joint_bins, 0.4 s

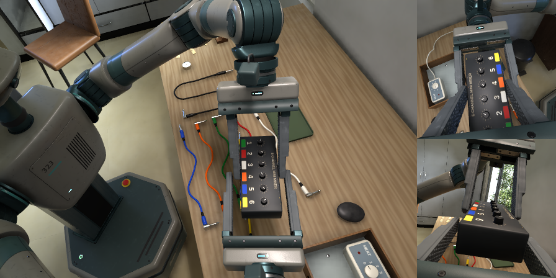R joints 94 19 -75 51 -11 79 -76, 696 33 1078, -34 94 0, 94 34 2, 100. L joints 120 20 -84 62 120 -87 -19, 699 31 1117, 18 -50 -85, -94 -34 0, 70. Torso joints 453. Camera 777 -232 1601, -33 50 -80, 91 38 -14

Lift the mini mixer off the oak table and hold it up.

127 127 129 129 129 125 129 120 128 128 128 128 128 128 128 119 128
